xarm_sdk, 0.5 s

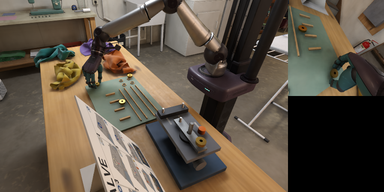R 657 -171 25, 1 0 -100, 76 65 1, 33, tips 15 23 124, 24 71 126, 7 71 125, -10 40 66, -22 39 60. Base. Camera 793 585 492, -38 -71 -59, -89 46 1
arm.set_servo_cartesian([656.5, -171.4, 24.9, 179.6, 0.2, 130.3])
arm.set_gripper_position(294)
arm.move_thumb(14.8, 22.8, 124.4)
arm.move_index(24.1, 70.9, 125.7)
arm.move_middle(6.7, 71.2, 125.4)
arm.move_ring(-10.1, 40.3, 65.9)
arm.move_little(-21.6, 39.0, 59.6)
base.move(0.0, 0.0, 0.0)

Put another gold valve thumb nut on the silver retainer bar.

arm.set_servo_cartesian([656.6, -171.4, 24.9, 179.7, 0.2, 130.3])
arm.set_gripper_position(156)
arm.move_thumb(14.9, 30.2, 124.4)
arm.move_index(24.2, 59.6, 125.9)
arm.move_middle(6.7, 62.5, 125.4)
arm.move_ring(-10.1, 40.4, 65.8)
arm.move_little(-21.1, 39.0, 59.3)
base.move(0.0, -0.2, 0.0)
